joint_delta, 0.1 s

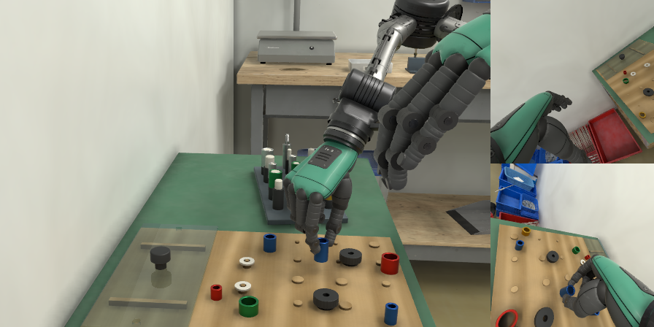R joints 129 41 -117 116 80 -42 38, 504 -27 875, 0 -1 -100, 72 69 0, 7, tips 15 30 124, 16 59 125, 7 44 67, -10 40 59, -21 40 53. L joints 107 79 -51 122 88 -99 41, 440 295 1094, 0 1 -100, -100 1 0, 96, tips 15 12 123, 21 -106 124, 4 -106 125, -13 -107 122, -28 -104 102. Torso joints 161. Base. Camera 603 702 1227, 1 -95 -31, -100 -1 1

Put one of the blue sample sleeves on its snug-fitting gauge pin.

R533598484542543486420493t501515495i502487495m500500498r500500499l500501499 L498501499502499502500500 T501 B500500500
